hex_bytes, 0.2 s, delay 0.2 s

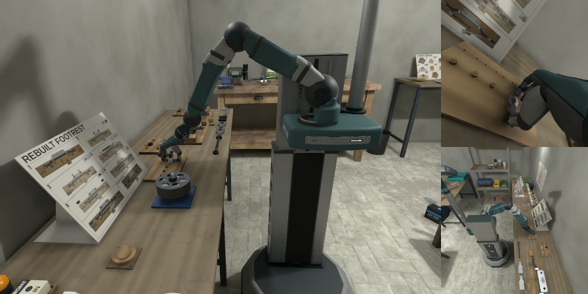R -241 498 1023, 0 100 0, -97 0 26, 11, tips 17 28 106, 18 65 107, 6 44 70. Base. Camera 508, -2 39 92, 100 4 0

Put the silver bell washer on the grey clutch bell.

82C7E77B67FD8017F2EDD8008008008008008008008007F3800800800
